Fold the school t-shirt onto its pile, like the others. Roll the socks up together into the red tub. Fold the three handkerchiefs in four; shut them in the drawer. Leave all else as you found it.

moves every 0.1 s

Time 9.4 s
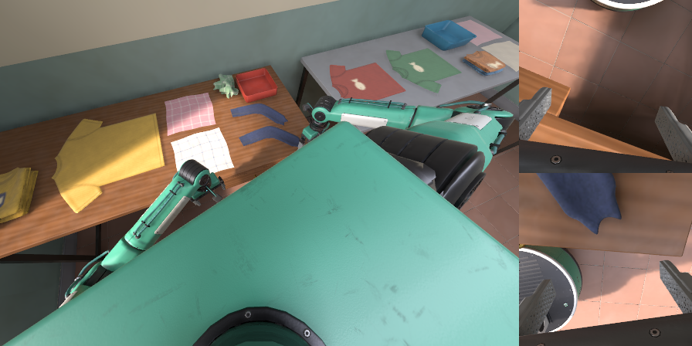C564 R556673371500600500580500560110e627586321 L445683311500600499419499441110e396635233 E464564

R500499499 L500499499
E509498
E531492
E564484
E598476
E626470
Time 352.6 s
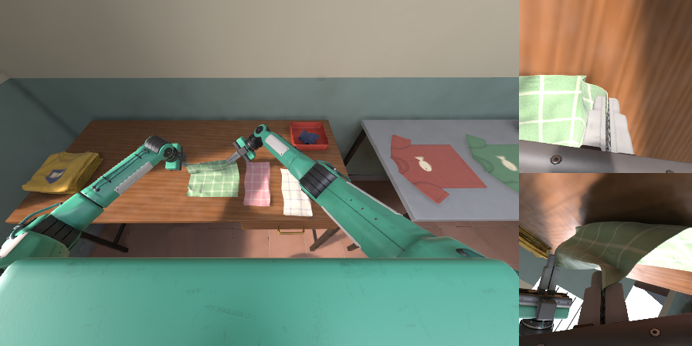C555 R460668384421556474560561449002e543610318 L406671383503593536496464593002e365613279 E500554

hold
hold
hold
R502499496501499500500 L502500499501500500500
R504500494502498500500 L503501498
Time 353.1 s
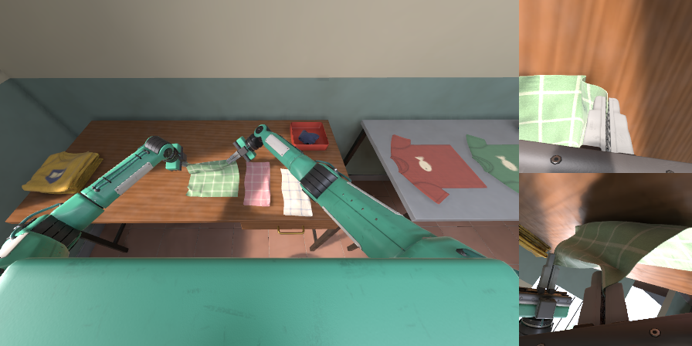C555 R460667384421556474561562450002e544611318 L407671383503593537496463593002e365613279 E500554

R507502490503495500500 L505503497503500500500
R509504487505493501500 L507504497504500501500
R510506485507492501500e511506498 L508506495505500501500
R510507483508491501500e512507497 L508507494505500501500
R508507483508490502500e508506497 L505507492506500501500
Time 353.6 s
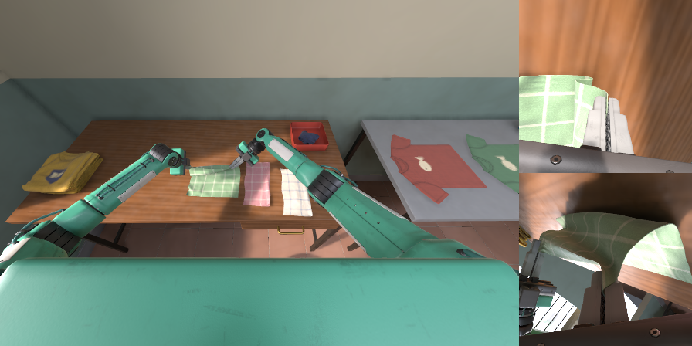C555 R464671377425558470566567466002e550615316 L410675382502590544496456590002e365616276 E500554

R505507483508489502500 L503507491506501500500
R502507484508489501500 L501507489506501500500
R501507484509489501500 L501507487506500501500
R502508484509490501500 L501506485506500501500
R503508484509490501500 L501506485506500501500
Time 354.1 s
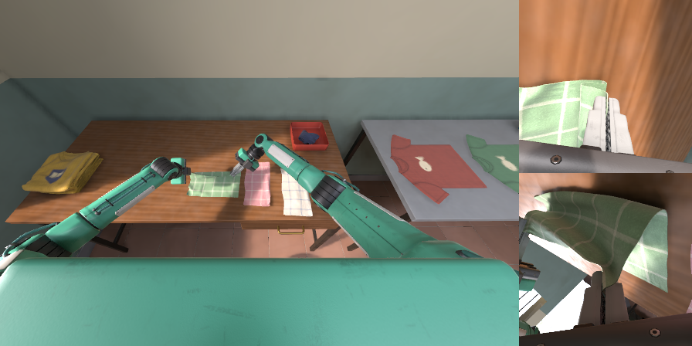C555 R465676370430562465568572489002e553619313 L410679375501584553497447584002e363617268 E500554

R502508484508489501500 L501506484506501501500
R501508484508489501500 L501507484506501501500
R501508484509489501500 L500507484506500501500
R502508484509490502500 L500506485506500500500
R502508484508490502500 L501506485506500500500
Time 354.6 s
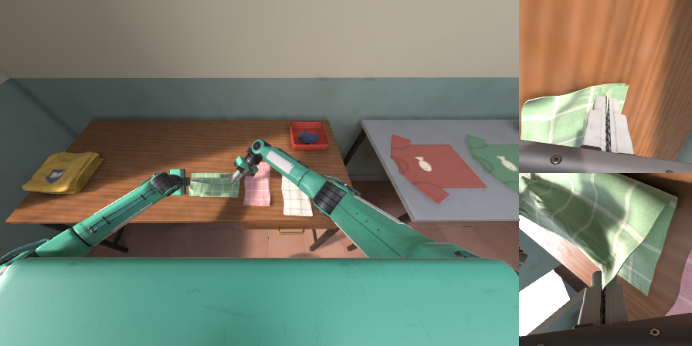C555 R465680362435565461566574513002e555622311 L410683368501578562499438578002e360619258 E500554

R502509484508490501500 L501507485506500501500
R501508484509489501500 L501507484507500501500
R502508483509490501500 L501506484506501501500
R502507483507492501500 L501505483505501501500
R502507482505494501500 L500504483504500501500
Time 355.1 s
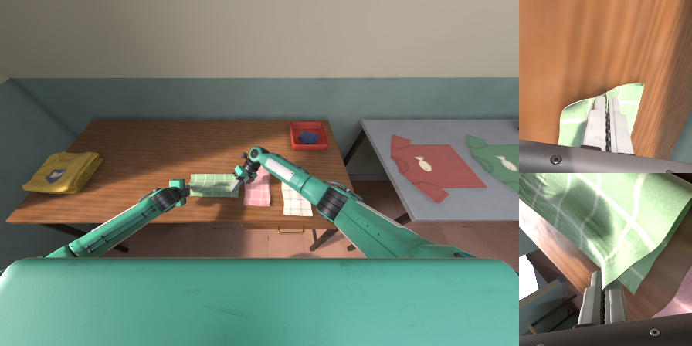C555 R465685354441570460561571534002e558626308 L410686360500572570500430572002e360621249 E500554

R501506484504495501500 L500504484503500500500
R501505486503496501500 L501503486502500500500
R501503489502497500500 L501501490
R501502493501498500500 L500501493501500501500
R501500497
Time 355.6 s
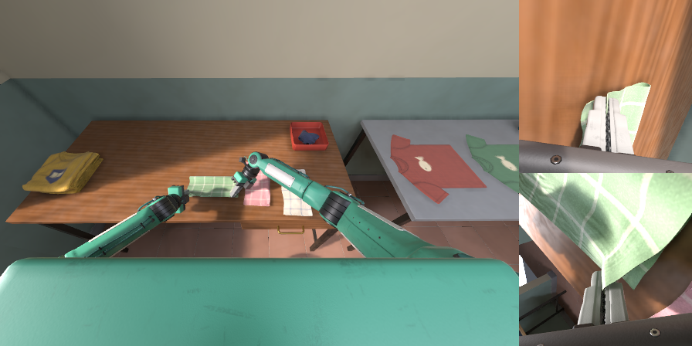C555 R465687349442571460558570541002e561629305 L410688355500570572501428570002e359621243 E500554

hold
L501499499
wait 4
R501500500
hold
R500499499
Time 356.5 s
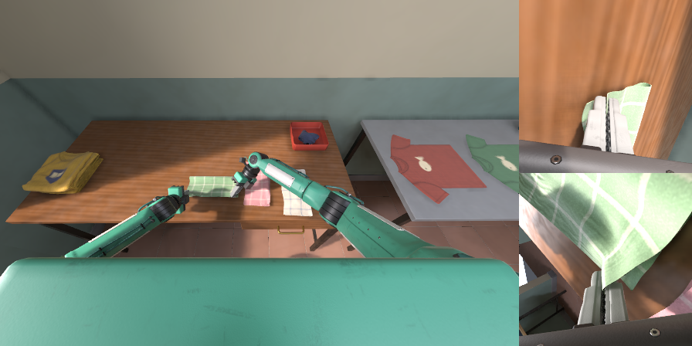C555 R465688349442571460558570540002e560629305 L410688355500570572501428570002e359621243 E500554

hold
hold
hold
R500498498500500500510 L501497501500500500510
R499496497500500500520 L501496502500500500520
R498495495 L500494502
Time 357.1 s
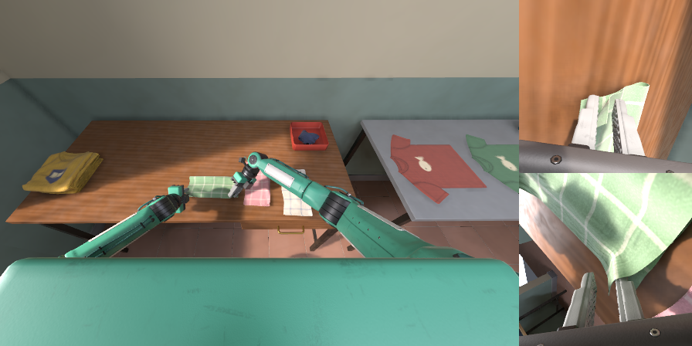C555 R465687348442571460559570540021e560629305 L410688355500570572501428570015e359621243 E500554

R499494493 L499496499
R504495489e511501498 L497495495
R509496486 L496496489
R511497486501500500500 L495497486
R510497487503499500500 L495497486499500500500
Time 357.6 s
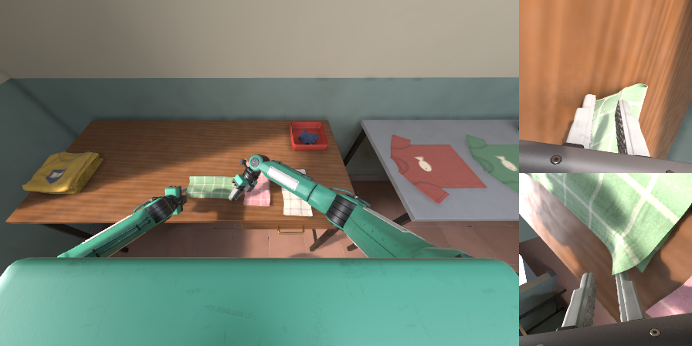C555 R467685343442571460559570541022e567630303 L408686352500570571501429570022e357618241 E500554

R507496492507499500500 L496495490496500500500
R505493496511499499500 L498493492493500500500
R505490498514498498500 L499489494492500500500
R504487498515498498500 L500487494492500500500
R504484498514498498500 L499483495492500500500
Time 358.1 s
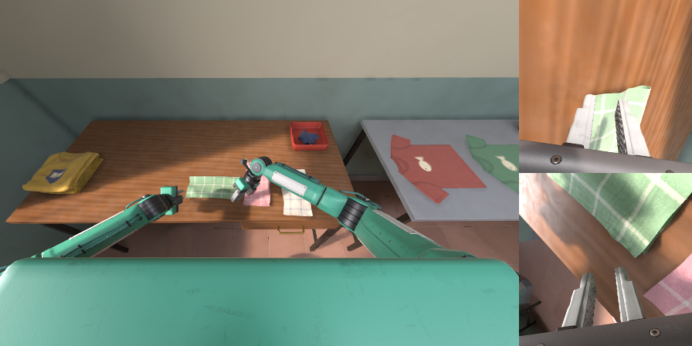C555 R469682341445579474559559555022e575630301 L406682348500577563500437577022e352611243 E500554

R503481499514499498500 L500481495492500500500
R503480500513499498500 L500481495492500500500
R501482500511498499500 L501482496493500500500
R501486501508499499500 L500486498495500500500
R501491500505499499500 L501491499497500500500
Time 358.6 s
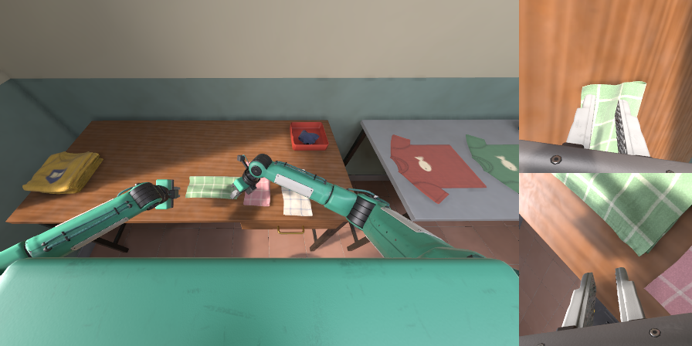C555 R470673341448585490559544567022e581628303 L406673347500585553500447585022e348605248 E500554

hold
R501498499
hold
hold
R503499497502500500500
R507499495503499499500
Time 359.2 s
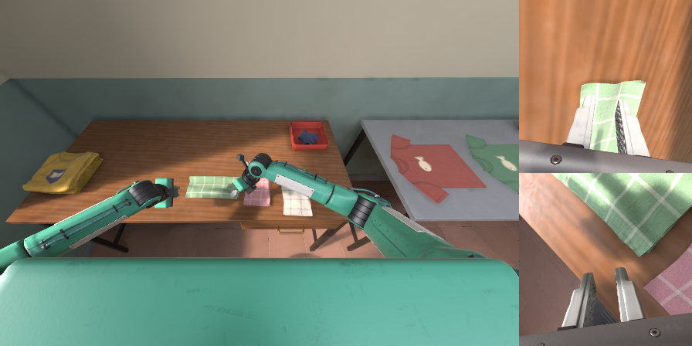C555 R471672341449585492559542569022e582628303 L406673347500585552500448585022e348604248 E500554

R513500491506497497500
R519500488509496495503
R524501484512494493500 L501498499
R527501482513494492504
R528501481514493493500e525494495
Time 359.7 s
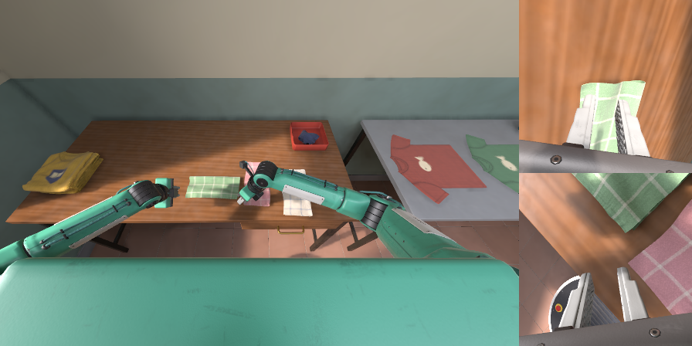C555 R480672335457590503556524579026e591626301 L406672347500585552500448585022e348604248 E500554

R528502481514493493500e525494494
R528502481514493492500
R528502481514494492500
R528502481514494492500
R528502481513493493504
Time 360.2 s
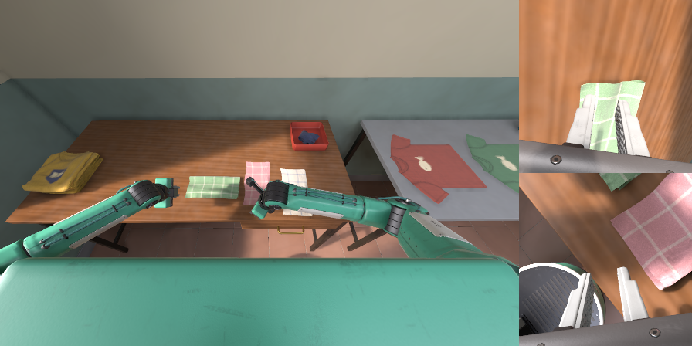C555 R494674325468592522547495588026e603624296 L406672347500585552500448585022e348604248 E500554

R528502481513493493500
R528502481514493492500
R529503480513494491500
R530505478512494490500
R531510476510494488500
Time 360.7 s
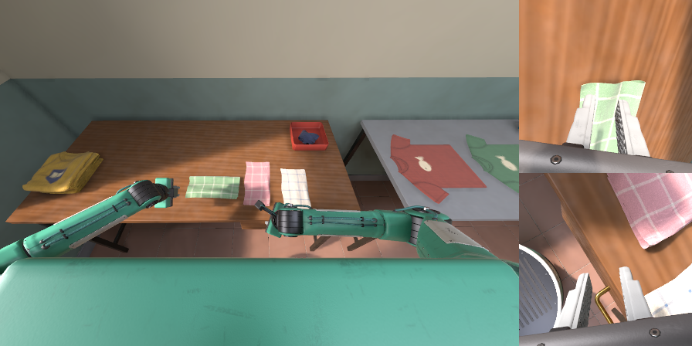C555 R509675315478589540533468589030e614623288 L406672347500585552500448585022e348604248 E500554

R532516474509493487500e514498487
R533521473509493487500e514499485
R533524474510494487500e513501483
R531527476509494487500
R528529481509494487500
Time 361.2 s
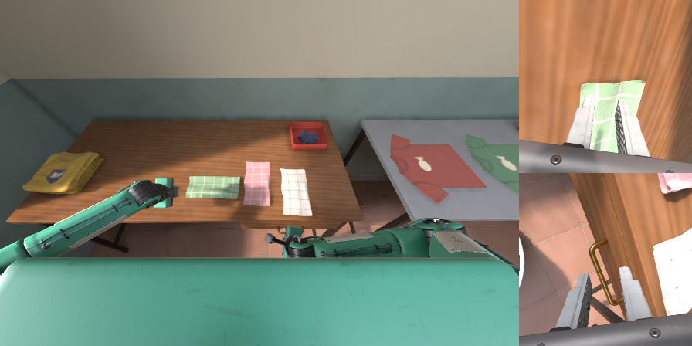C555 R525686303493584553513448584030e620623280 L406672347500585552500448585022e348604249 E500554

R523530489508495489500
R518530497507496491500
R513529509
R509526517501499498500e497499506
R506519517
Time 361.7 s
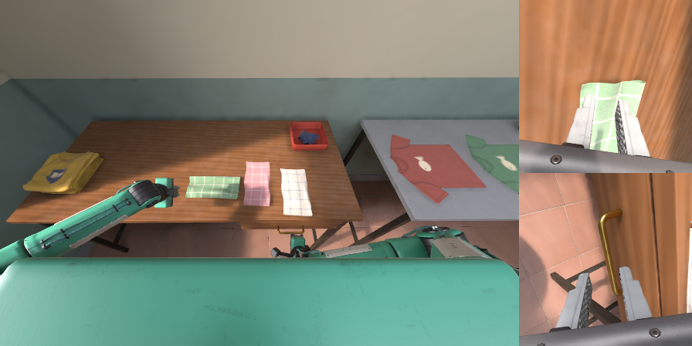C555 R533700302500579561501439579030e620625277 L406672347500585552500448585022e348604249 E500554

R503512512
R501505505
hold
R500499499
hold
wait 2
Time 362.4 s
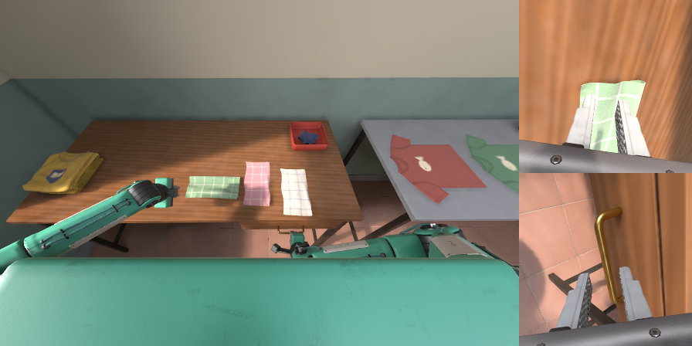C555 R534705307500580561500439580030e620625278 L406672347500585552500448585022e348604249 E500554

hold
R500500499
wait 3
R500502502
R500506504
R500511508
R501515511
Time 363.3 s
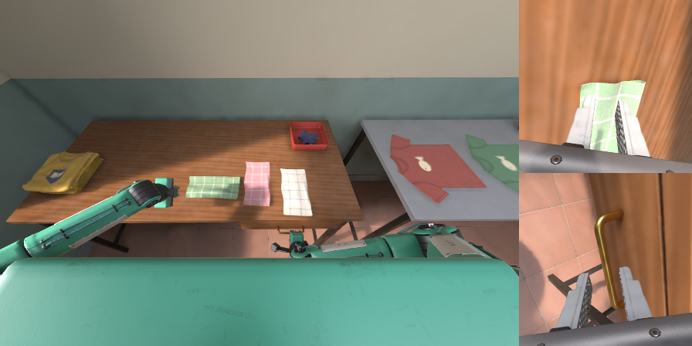C555 R534708309500580561500439580030e619626279 L406672347500585552500448585022e348604249 E500554

R501516513
R501516512500500500497
R500512509500500500497
R500508505
R501503502
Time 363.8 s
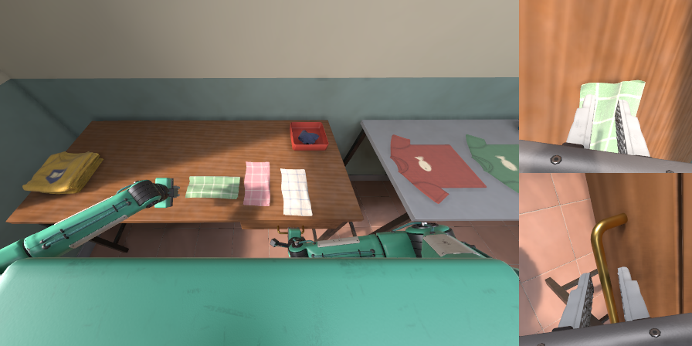C555 R534715314500580561500439580027e616627280 L406672347500585552500448585022e348604249 E500554

hold
hold
R500499499500500500482
hold
hold
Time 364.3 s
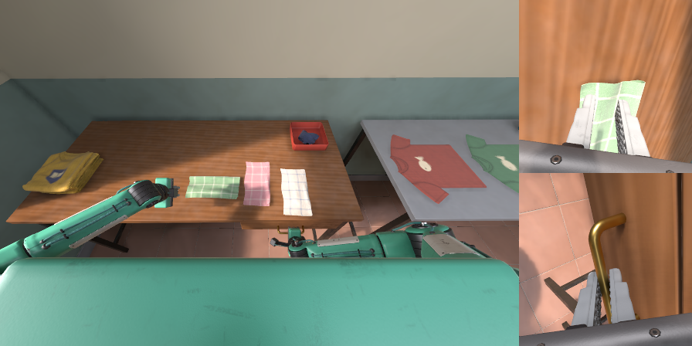C555 R534715315500579561500439579010e616627280 L406672347500585552500448585022e348604249 E500554

hold
R500500498500500501495
R500500498500500501495
R500500498500500501495
hold
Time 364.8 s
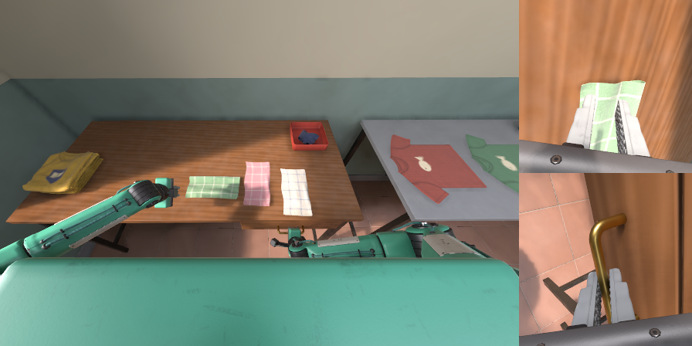C555 R534715315500579561499439579010e616627280 L406672347500585552500448585022e348604248 E500554

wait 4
R500501497
R500501496
R500501493
R500501490e499501500
R500501487
R500501486
R500501485
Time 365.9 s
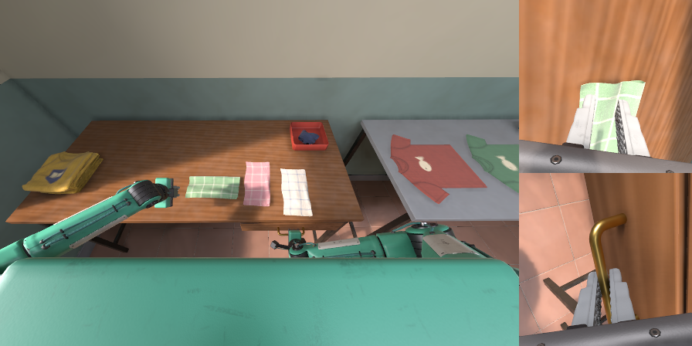C555 R534715312500579562499438579010e616627279 L406672347500585552500448585022e348604248 E500554

R500501484
R500501485
R500501487
R500501490
R500501491
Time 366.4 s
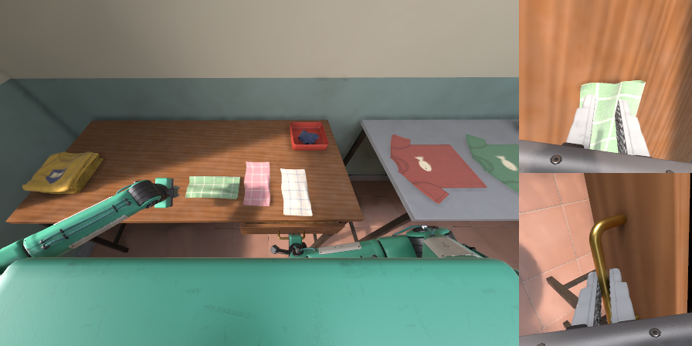C555 R534715308500579562499438579010e616628277 L406672347500585552500448585022e348604248 E500554

hold
hold
hold
R500501491
R500501488498501501500
R500501482
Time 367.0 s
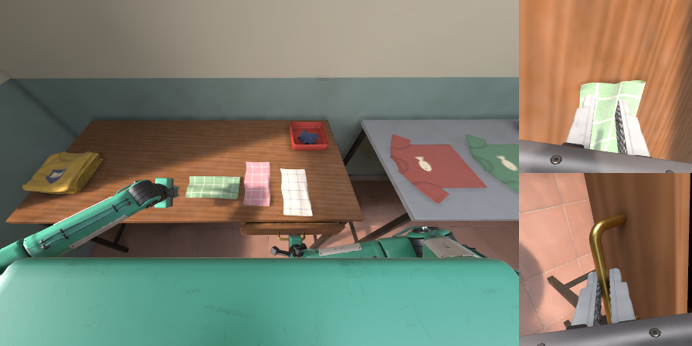C555 R534715307500579561499439579010e617628277 L406672347500585552500448585022e348604248 E500554

R500501477497501501500
R500501472
R500501470497501501500e501504492
R500501468497501501500e500504492
R500501468497501501500
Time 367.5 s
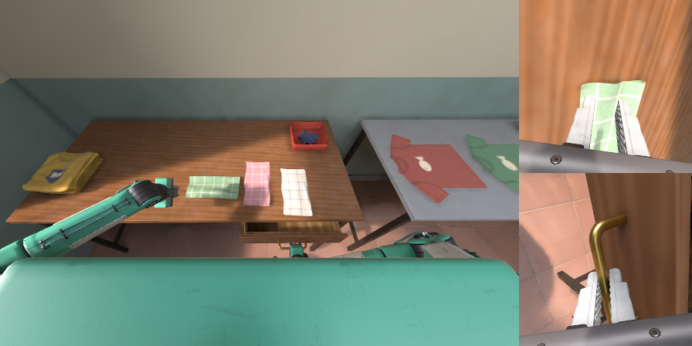C555 R534715296501580560499440580010e617630273 L406672347500585552500448585022e348604248 E500554

R500501468497501501500
R500501468497501501500
R500502468497501501500
R499502468496501502500
R499502468496501502500e500503491
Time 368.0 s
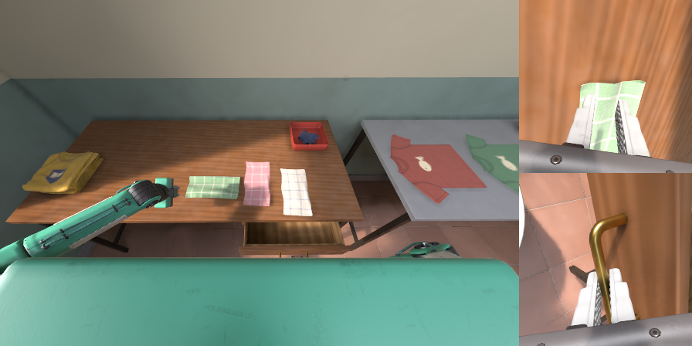C555 R534715283501582557499443582010e617632267 L406672347500585552500448585022e348604248 E500554

R499502468496501502500
R499502468496500501500
R499502468496500501500
R499502467496501502500
R499502468496501502500
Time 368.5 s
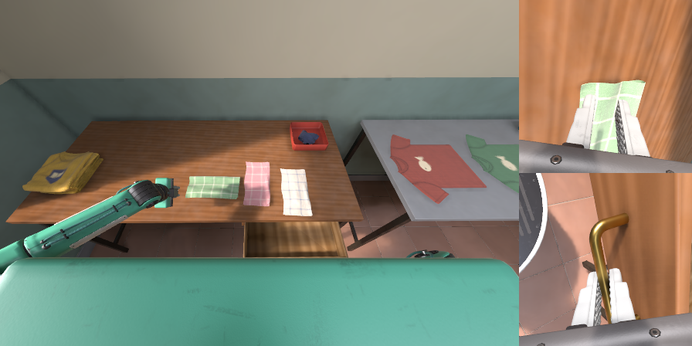C555 R534715270501584554499446584010e617634262 L406673347500585552500448585022e348604248 E500554

R499502470496501502500e499504492
R499502474496500502500
R499502480 L500499499
R499502485
R499502490498501501500
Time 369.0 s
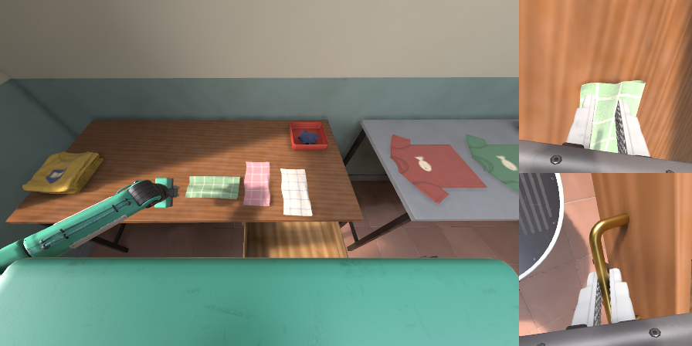C555 R535715261501586551499449586010e617636259 L406672347500585552500448585022e348604248 E500554

hold
hold
R499502490498501502500
R499502485497501502500
R499503481
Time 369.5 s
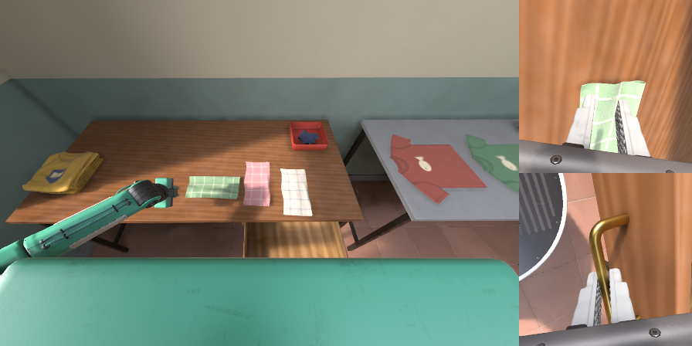C555 R535715258501586550499450586010e617636257 L406672347500585552500448585022e348604248 E500554

R499503482497501501500
R499503486
hold
hold
hold
R498503490
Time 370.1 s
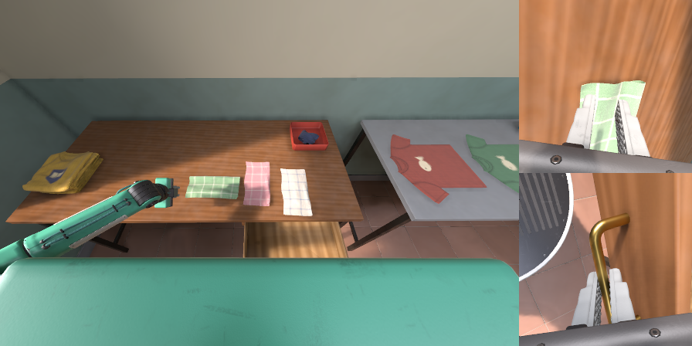C555 R535715255501587549499451587010e617636256 L406672347500585552500448585022e348604249 E500554

R498503485497501502500
R498503482
R498503483497500502500
R498503487
hold
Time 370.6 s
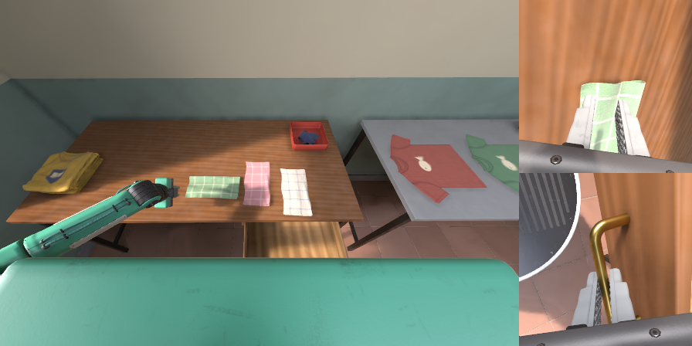C555 R534715250501588548499452588010e617637254 L406672347500585552500448585022e348604249 E500554

hold
R498503490497501502500
R498503485e498501498
R498503481497501502500e498502497
R498503483497501502500
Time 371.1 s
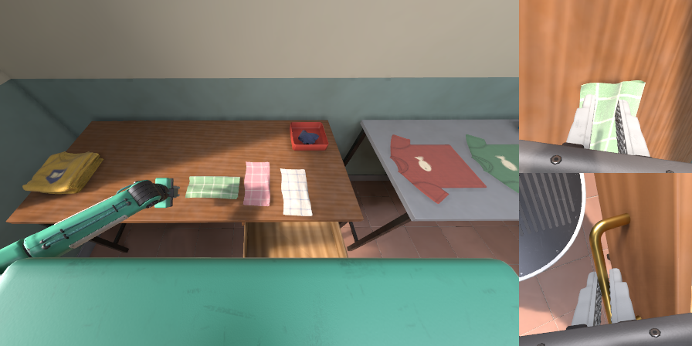C555 R535715246501588547499453588010e616638253 L406673347500585552500448585022e348604249 E500554

R498503487
hold
R498503494
hold
R498503493
R498503489
R498503485497501502500
